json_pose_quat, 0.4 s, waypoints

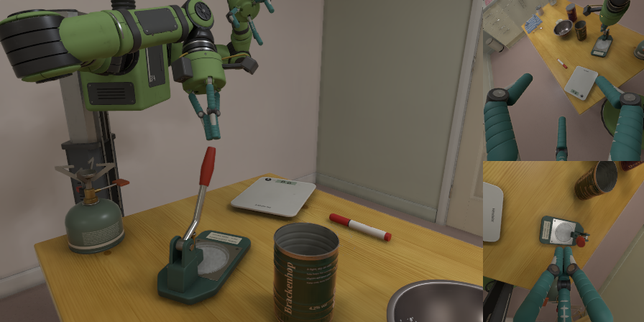R 353 -393 228, 19 -39 -90, 41 -80 44, 2. L 425 -4 442, 34 -72 -60, -89 -46 5, 102. Camera 453 -995 362, -8 95 -30, 100 7 -2
{"right": {"position": [0.353, -0.393, 0.228], "rotation": [0.220, 0.948, 0.226, 0.050], "gripper": 0.002}, "left": {"position": [0.425, -0.004, 0.442], "rotation": [0.251, 0.769, -0.456, 0.371], "gripper": 0.102}}

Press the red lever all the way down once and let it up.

{"right": {"position": [0.354, -0.426, 0.227], "rotation": [0.208, 0.947, 0.240, 0.053], "gripper": 0.000}}
